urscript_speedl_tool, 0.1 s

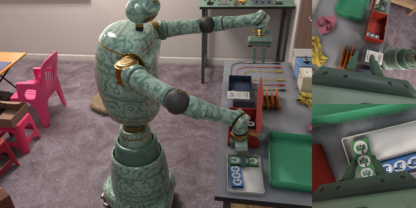R 311 1011 1117, 15 99 -5, -15 -3 -99, 45. L 467 766 1573, -9 84 -53, -98 0 18, 33. Base. Camera 1030, -3 53 85, 100 6 0

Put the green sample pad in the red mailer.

speedl(in_tool([-0.004, -0.001, -0.004, 0.00, -0.02, 0.01]), a=5) # right
rq_move(164) # right
speedl(in_tool([0.000, 0.000, 0.000, 0.00, 0.00, 0.00]), a=5) # left
rq_move(179) # left
set_base([0.000, 0.000, 0.00])
